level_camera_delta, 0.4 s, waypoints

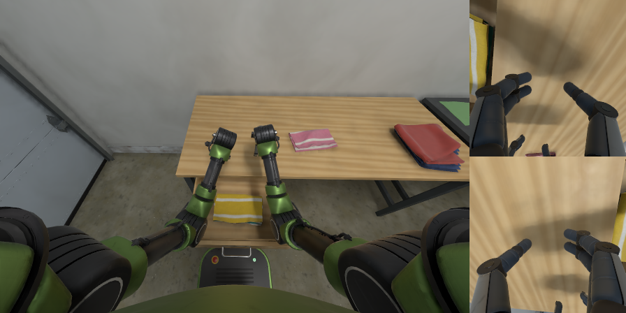R 124 660 525, 0 99 15, -12 15 -98, 50, tips 0 -34 146, 12 33 147, -12 33 146. L -55 661 503, 0 99 15, -24 -14 96, 50, tips 0 34 146, 12 -33 147, -12 -33 146. Base. Head 0 54. Camera 1534, 0 81 58, 100 0 0

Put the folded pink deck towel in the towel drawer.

R504509585500496500501t500500500i500500500m500501500 L508509575500498499501t500500500i500499500m500499500 B500499500 E499500
